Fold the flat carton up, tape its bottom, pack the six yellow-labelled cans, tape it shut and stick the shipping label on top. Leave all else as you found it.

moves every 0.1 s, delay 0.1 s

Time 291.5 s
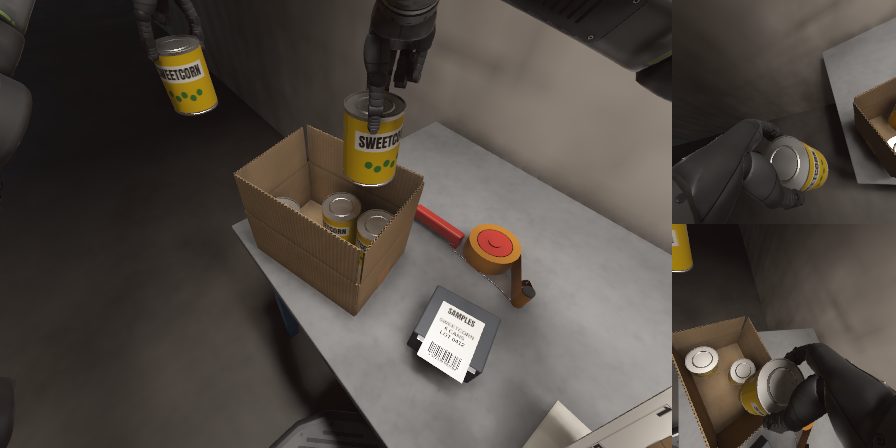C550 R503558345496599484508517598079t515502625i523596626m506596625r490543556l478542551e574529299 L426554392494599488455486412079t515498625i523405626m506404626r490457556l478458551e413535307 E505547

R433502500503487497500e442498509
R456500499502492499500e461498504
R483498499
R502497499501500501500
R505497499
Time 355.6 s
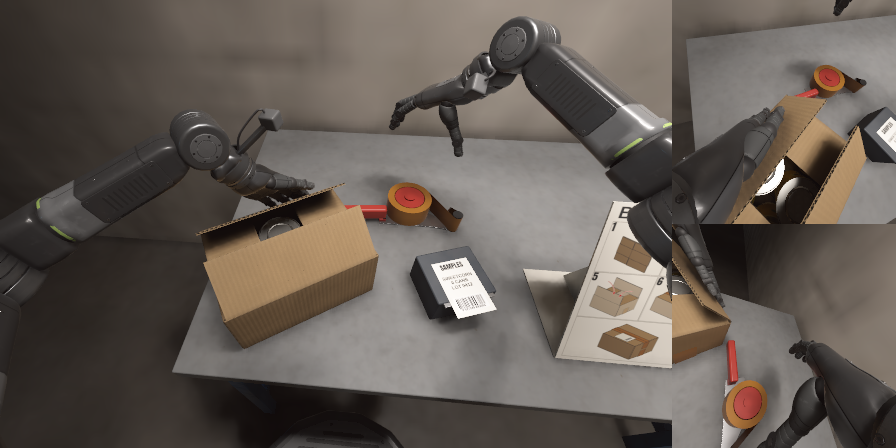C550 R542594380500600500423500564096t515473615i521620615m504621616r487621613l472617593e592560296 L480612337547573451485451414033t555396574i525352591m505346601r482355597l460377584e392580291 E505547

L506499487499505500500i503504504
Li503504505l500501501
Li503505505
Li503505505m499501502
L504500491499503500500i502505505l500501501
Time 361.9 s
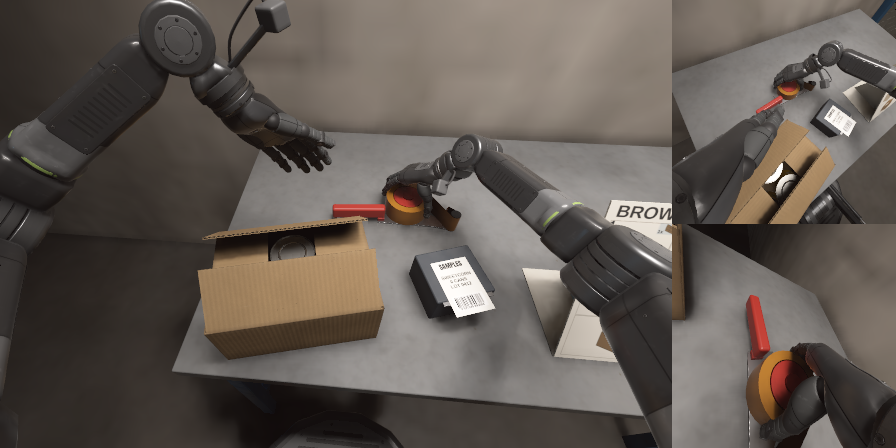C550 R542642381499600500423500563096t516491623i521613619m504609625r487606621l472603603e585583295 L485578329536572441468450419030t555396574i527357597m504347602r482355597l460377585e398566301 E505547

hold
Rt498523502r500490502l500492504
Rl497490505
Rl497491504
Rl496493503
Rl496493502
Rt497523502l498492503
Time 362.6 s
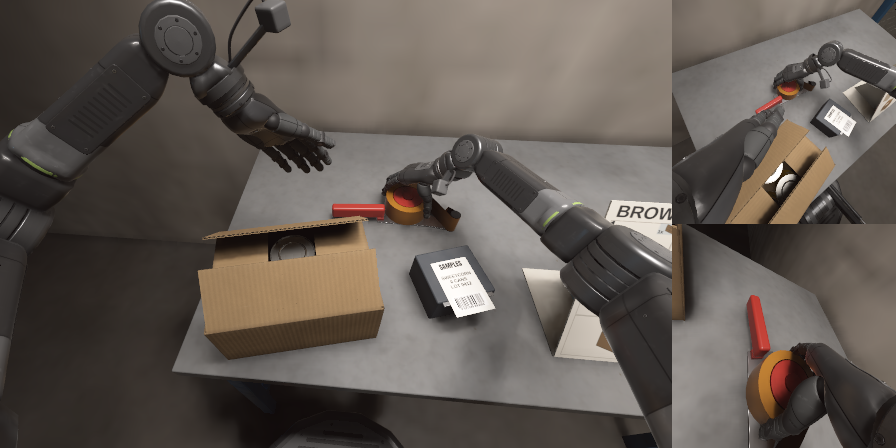C550 R542642381499600500422500563096t516491623i521613619m504609625r487604622l467593608e585583295 L485578329536572441468450419030t555396574i527357597m504347602r482355597l460377585e398566301 E505547

Rl500495502
Rl502498501
hold
hold
R500488499
R500475499e507487501
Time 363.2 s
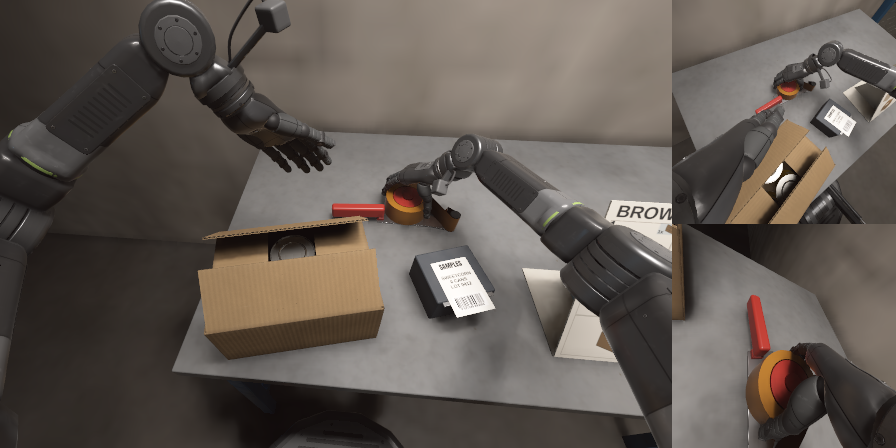C550 R542642381500600500422500563096t517490623i521613619m504609625r487604622l465589609e585583295 L485578329536572441468450419030t555396574i527357597m504347602r482355597l460377585e398566301 E505547

R500458500e511479502
R500447499t495523502
R500440498
R500442499
R500461499
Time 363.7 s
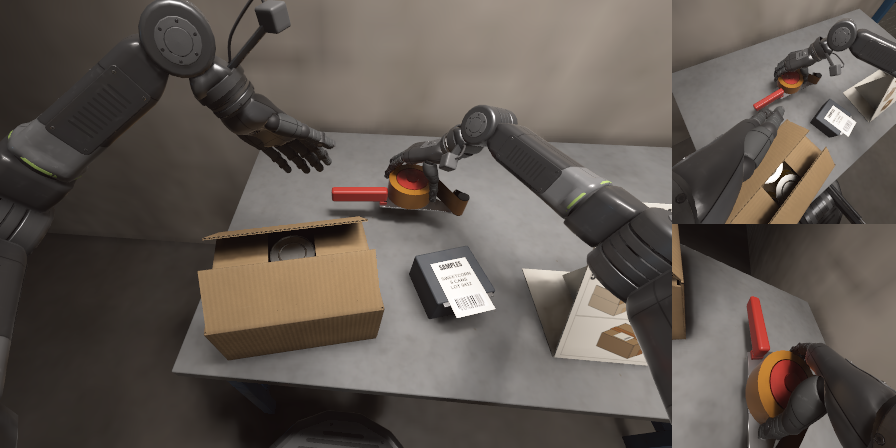C550 R542621381500600500423500563096t517491623i521613619m504609625r486604622l465589609e590572295 L485578329536572441468450419030t555396574i527357597m504347602r482355597l460377585e398566301 E505547

hold
R500497499500500500500
hold
hold
R500475498 L500492499
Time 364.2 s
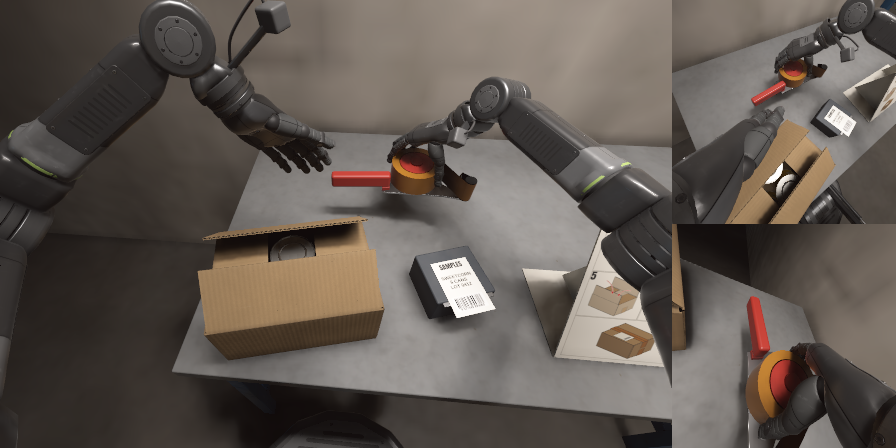C550 R542615381500600500423500563096t517491623i521613619m504609625r486604622l465589609e591570296 L485578329536572441468450419030t555396574i527357597m504347602r482355597l460377585e398566301 E505547

R500453498e501477504 L500486499
R500436499e500468506 L500481499
R500439498e497469506 L500481498
R500439499e494469506 L500482499
R500443499e492471505 L501483499
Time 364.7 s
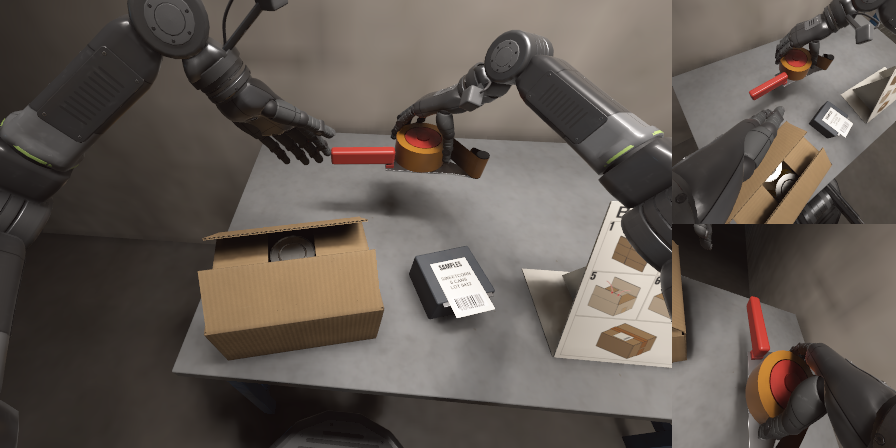C550 R542595381500600500423500563096t517491623i521613619m504609625r486604622l465589609e591560297 L485572329536572441468450419030t555396574i527357597m504347602r482355597l460377585e399563302 E505547

R499461499e493479504 L501488499
R499482498 L500494498
hold
hold
hold
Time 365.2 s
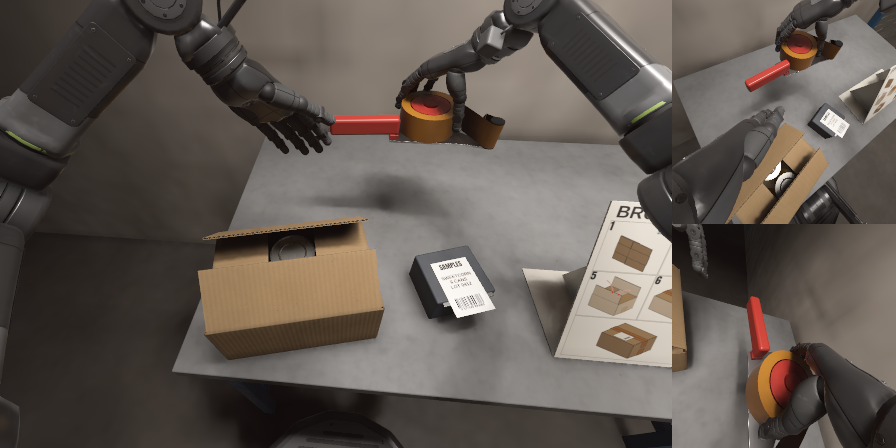C550 R542580381500600500422500563096t517491623i521613619m504609625r486604622l465589609e590552298 L485568329536572441468450419030t555396574i527357597m504347602r482355597l460377585e400560303 E505547

B498504498
B494512494
B490522489
R496496497 L495499497501500499500 B486532484
L495499498 B482540480
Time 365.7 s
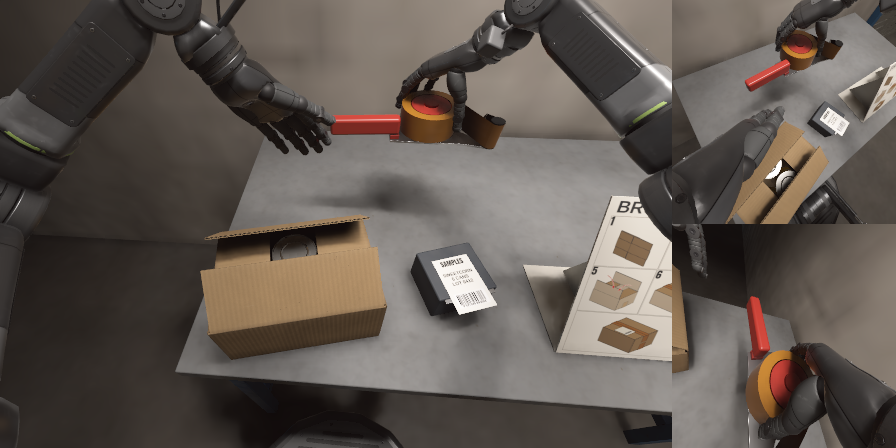C550 R541581380499600500423500563096t517491623i521613619m504609625r486604622l465589609e588552297 L485568329535572441468450420030t555396574i527357597m504347602r482355597l460377585e398560302 E505547

B478547477
B476553474
B474558471
B473563468
B472565467
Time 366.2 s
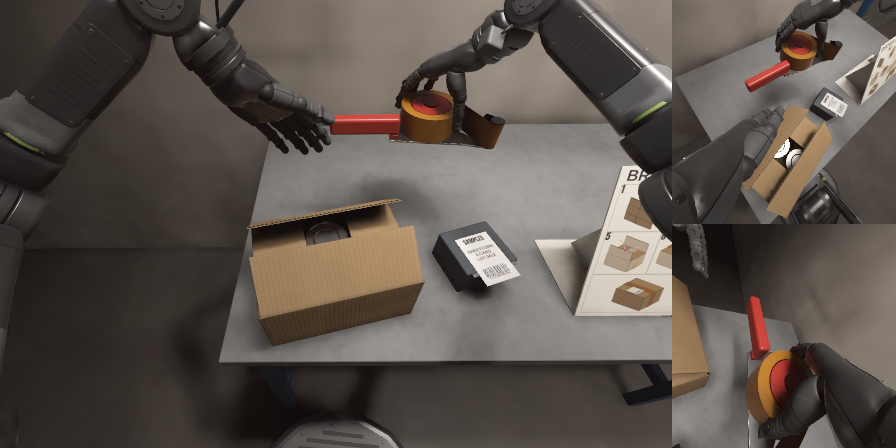C550 R542580381500600500423500563096t517491623i521613619m504609625r486604622l465589609e587552296 L485568329536573441468451419030t555396574i527357597m504347602r482355597l460377585e397560303 E505547

B471567466
B470567467
B471566467
B473562469
B474558470
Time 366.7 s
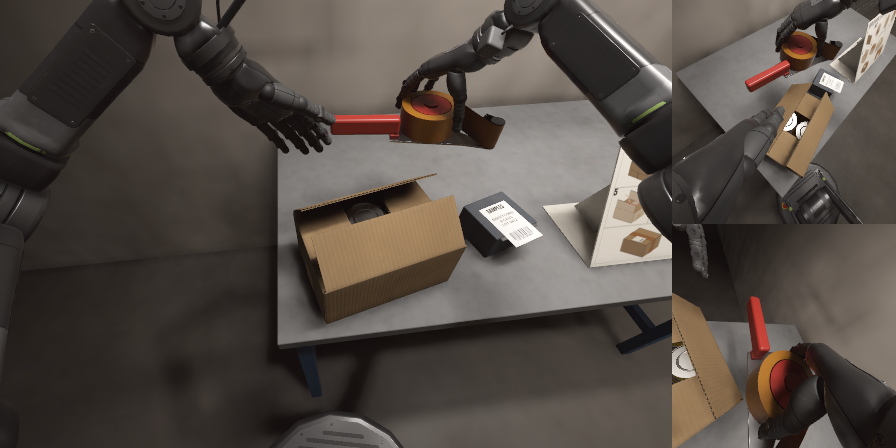C550 R542580381500600500423500563096t517491623i521613619m504609625r486604622l465589609e588552296 L485568329536573442467451419030t555396574i527357597m504347602r482355597l460377585e398561303 E505547

B476553473
B479547476
B483539481
B486530485
B490521489
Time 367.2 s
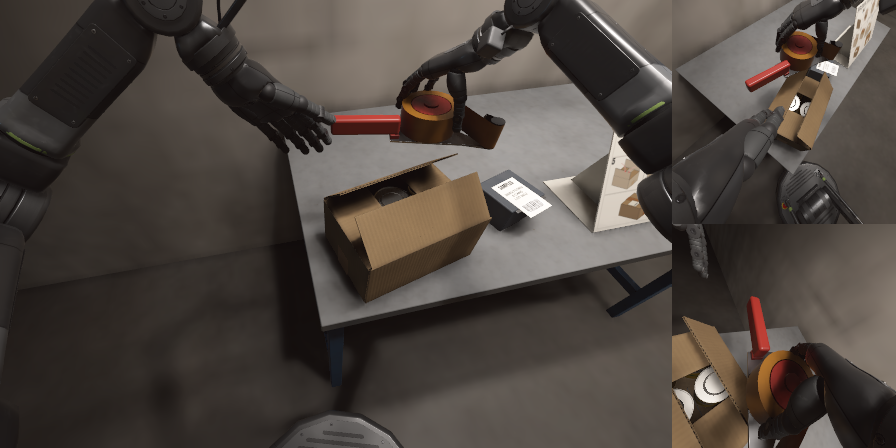C550 R542580381500600500423500563096t517491623i521613619m504609625r486604622l465589609e590552298 L486568329536573442467451419030t555396574i527357597m504347602r482355597l460377585e400561304 E505547

B494512494
hold
hold
hold
hold
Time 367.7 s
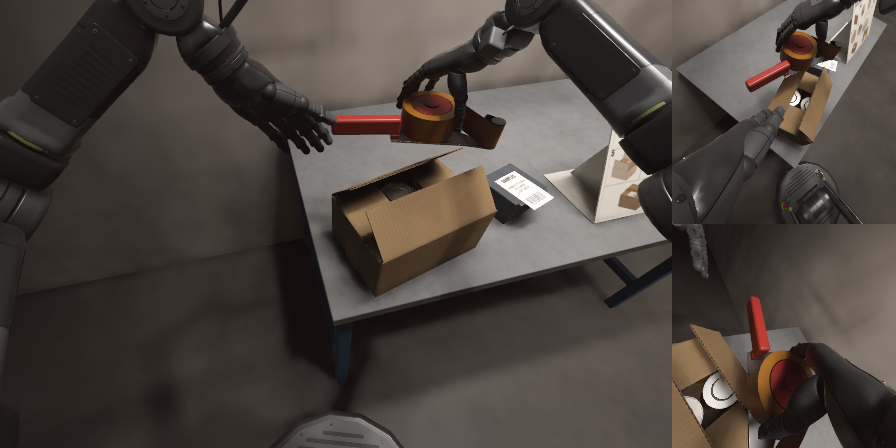C550 R542580381500600500423500563096t517491623i521613619m504609625r486604622l465589609e590552298 L485568329536573441467451419030t555396574i527357597m504347602r482355597l460377585e400560303 E505547

hold
hold
hold
hold
hold
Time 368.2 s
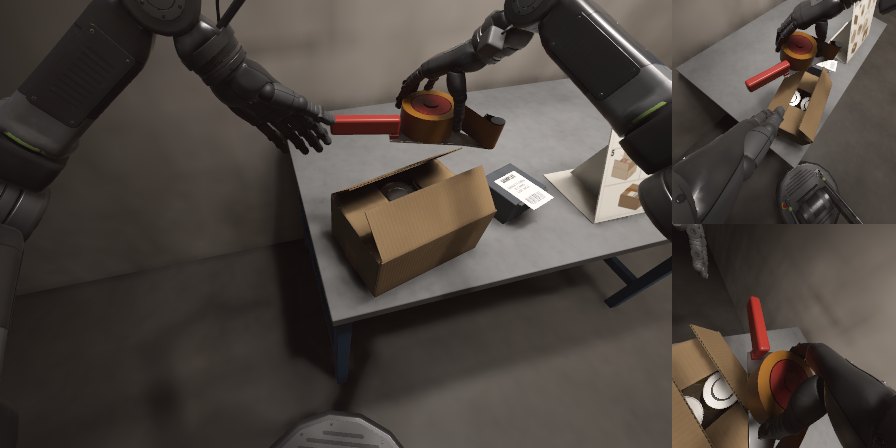C550 R542580381500600500423500563096t517491623i521613619m504609625r486604622l465589609e590552298 L485568329536573441467451419030t555396574i527357597m504347602r482355597l460377585e400561303 E505547

R500497498 L500498498
R500496498e499501502 Le501502502
Re499504503 Le502504504
Re499507504 L500498499e503507506
R500496499e499507504 Le504508507
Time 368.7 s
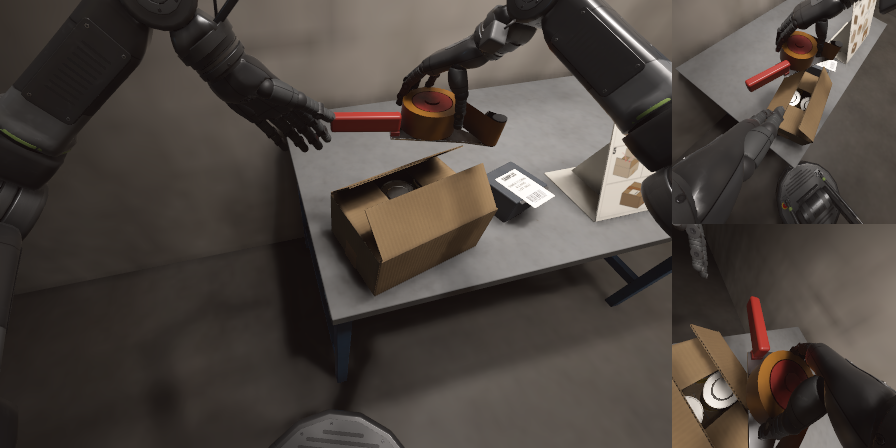C550 R542578380500600500423500563096t517491623i521613619m504609625r486604622l465589609e590551298 L485566328536573441468451419030t555396574i527357597m504347602r482355597l460377585e400559303 E505547

Re500508505 Le505509508
R499495498e500510506 Le505511509
Re500512507 Le505511510
Re500512507 Le506512511
Re500512507 Le506512511
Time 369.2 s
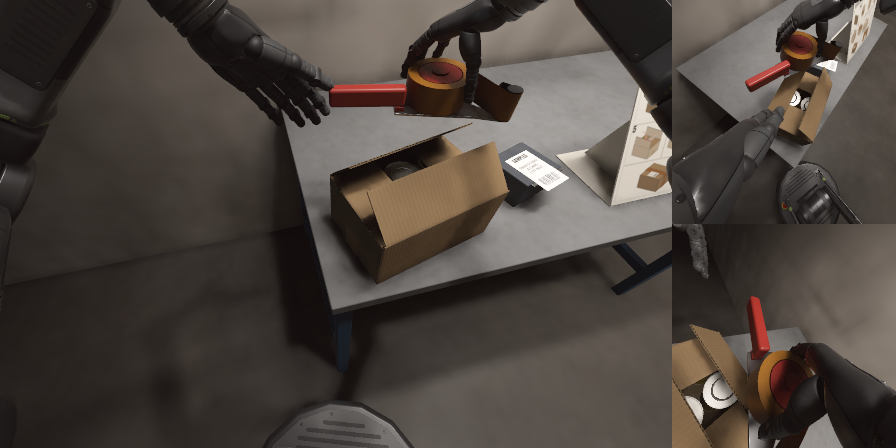C553 R541567375500600500423500563096t517491623i521613619m504609625r486604622l465589609e590546295 L485554323536573442468451419030t555396574i527357597m504347602r482355597l460377585e402554302 E505547

Re500513507 Le506512511
R500497498e499513508 Le506511511
Re499512507 L500499498e506511511
Re498510507 Le506510510
R500498499e498509506 Le505509508
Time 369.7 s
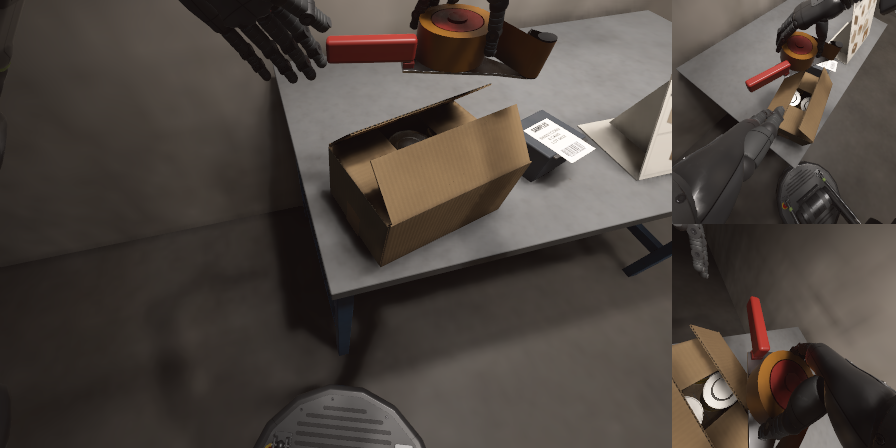C556 R541553368500600500422500563096t517491623i521613619m504609625r486604622l465589609e590539291 L484541316536573442468451419030t555396574i527357597m504347602r482355597l460377585e404546300 E505547

Re498507505 L500499499e504507506
R500499499 L500500499e503506505
hold
hold
hold
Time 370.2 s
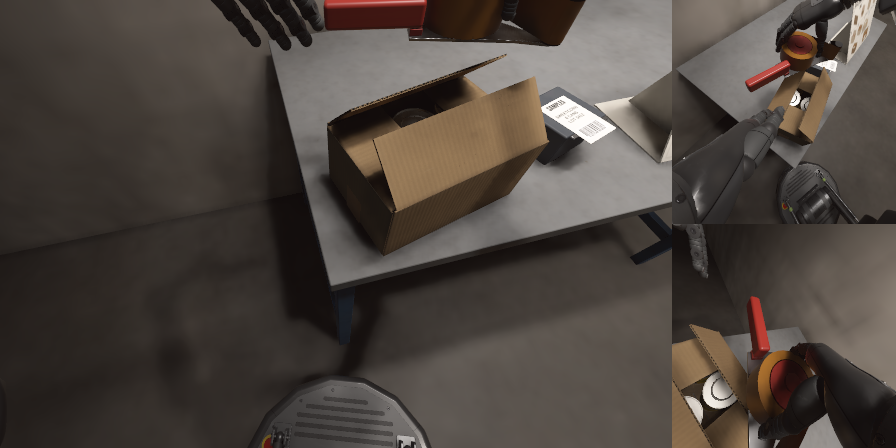C558 R540547364500600500422500563096t517491623i521613619m504609625r486604622l465589609e590535289 L484535312536573442468451419030t555396574i527357597m504347602r482355597l460377585e405541298 E505547

hold
hold
R500499499
R501497499501500501500 L501500499501501499500
R512484499505503509500 L507506503506507495500e495504498
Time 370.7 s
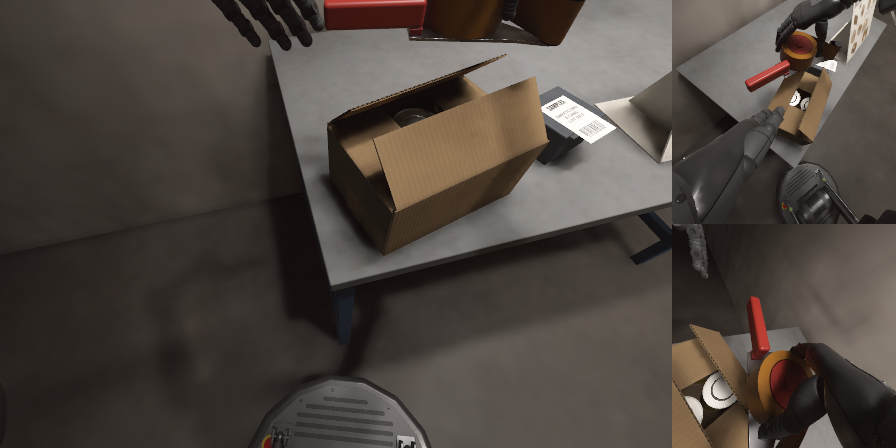C558 R540547364500600500422500563096t517491623i521613619m504609625r486604622l465589609e590535289 L484535312536573442468451419030t555396574i527357597m504347602r482355597l460377585e405542298 E505547

R526469500509507519500 L513512507513514490500e494512498
R537464500512510526500 L518517511517518487500e495521499
R538469501513511527500 L520518511519519485500
R537477501513511526500 L519518512518519485500
R535480502512512526500 L518518512518519485500
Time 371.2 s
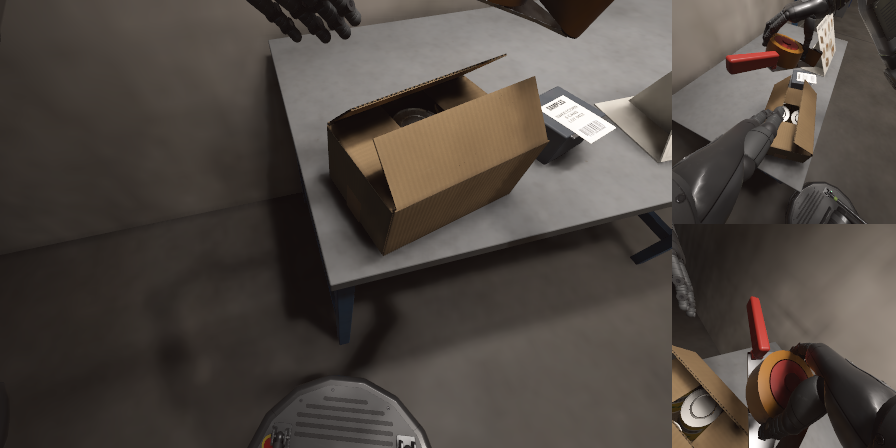C558 R552535366468593519437465570096t517491623i521613619m504609625r486604622l465589609e606543280 L491542317536579450441479422030t555396574i526357597m504347602r482355597l460377585e403551298 E505547

R534483501512513526500 L517518512518519485500
R534485501512514526500 L517519511519519485500
R534488500512514525500 L517518511519519485500
R534490501512514525500e519528473 L518519512519519485500
R533493501512515525500 L518519512519519485500
